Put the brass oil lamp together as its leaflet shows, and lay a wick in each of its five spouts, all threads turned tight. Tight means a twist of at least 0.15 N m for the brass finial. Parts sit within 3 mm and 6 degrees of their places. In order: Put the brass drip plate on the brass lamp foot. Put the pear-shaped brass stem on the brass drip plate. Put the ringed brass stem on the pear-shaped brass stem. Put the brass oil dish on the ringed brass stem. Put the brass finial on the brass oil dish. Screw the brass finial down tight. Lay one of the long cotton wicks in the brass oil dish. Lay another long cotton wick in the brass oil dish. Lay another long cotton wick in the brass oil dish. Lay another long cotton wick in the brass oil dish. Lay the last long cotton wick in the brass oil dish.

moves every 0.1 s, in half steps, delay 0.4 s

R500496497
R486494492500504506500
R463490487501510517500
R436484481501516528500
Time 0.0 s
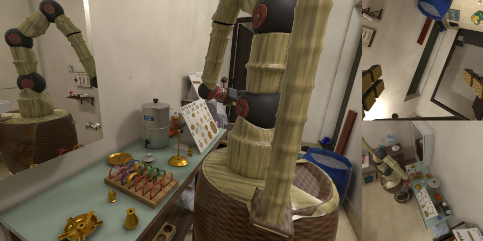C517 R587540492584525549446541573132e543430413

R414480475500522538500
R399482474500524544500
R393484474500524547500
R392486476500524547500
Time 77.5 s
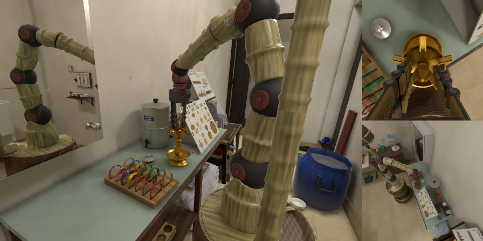C517 R498568470500600500574500567037e549462386

R501498499500384500500
R501498499500384500500
R501496499503384500500
R501496499503384500500
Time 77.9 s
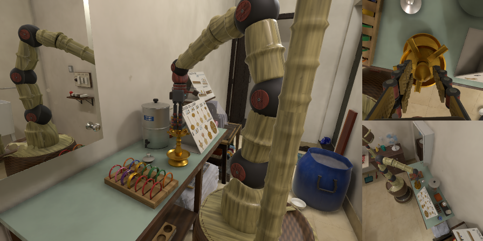C517 R497568470500600500490500599037e548462386

R501496499500384500500
R501498499500384500480
R501498499500384500500
R503498497501392499500
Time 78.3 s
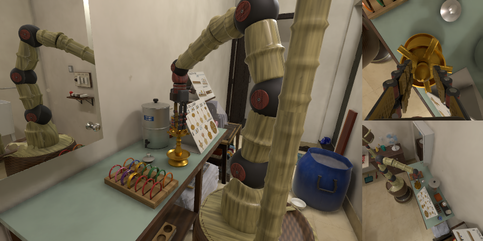C517 R497568470500600500426500567037e549462386

R501496499500432500500
R501496499500474500500
hold
hold
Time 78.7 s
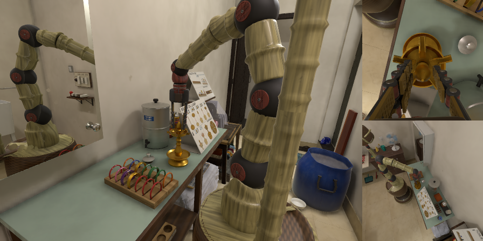C517 R497568470500600500400500491037e548462386

hold
hold
R501498499500546500500
R501498499500592500500
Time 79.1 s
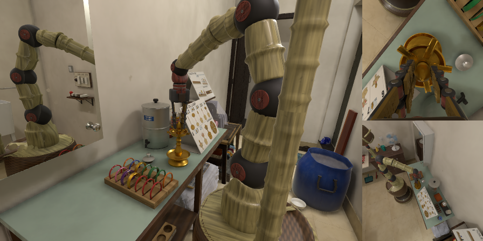C517 R497568470500600500405500470026e548462386

R501498499500614500500
R501498499500616500500
R501498499500616500500
R501498499500616500500
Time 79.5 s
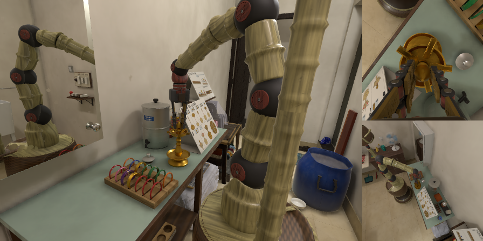C517 R497568470500600500400500491026e548462386

R501498499500616500500
R501498499500616500500
R501498499500616500500
R501498499500616500500
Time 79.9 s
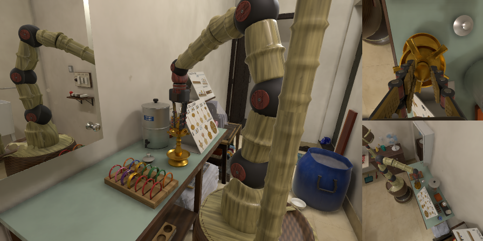C517 R497568470501600500426500568026e548462387

R501498499500616500500
R501498499500616500500
R501498499500614500500
R501498499500614500500
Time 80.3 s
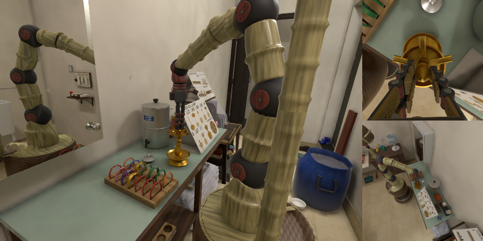C517 R497568470501600500501500600026e548462387

R501498499500616500500
R501498499500616500500
R501498499500616500500
R501498499500616500500
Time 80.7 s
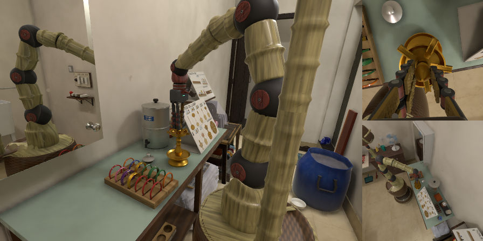C517 R497568470501600499574500567026e548462387

R501498499500616500500
R501498499500616500500
R501498499500616500500
R501498499500616500500
